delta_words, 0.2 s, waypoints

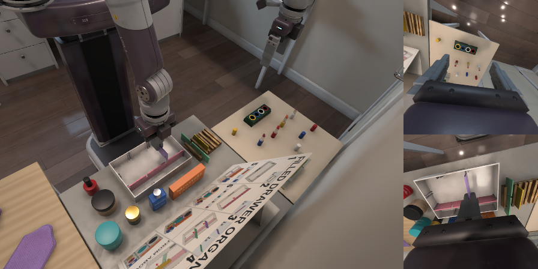R -65 560 385, 0 100 0, 74 0 68, 2. L 279 398 645, 1 100 0, 65 0 76, 94. Base. Camera 645, 9 79 61, 99 -12 0

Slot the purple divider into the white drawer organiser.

R down 3 tipaway 0 close 2 L up 1 cw 1 B500501500
